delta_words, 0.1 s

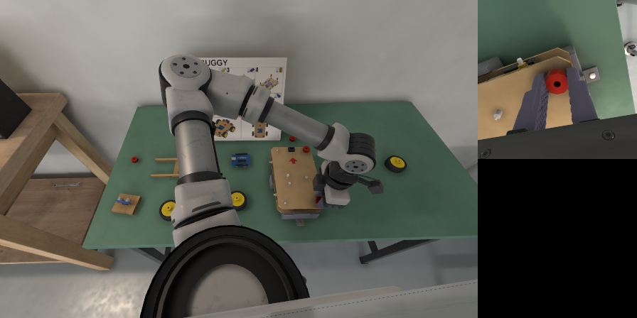R 237 551 249, 0 100 0, -11 0 -99, 21. Base. Head -7 54. Camera 634, 0 81 58, 100 0 0

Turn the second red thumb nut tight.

R down 1 tipaway 0 open 15 B500500500
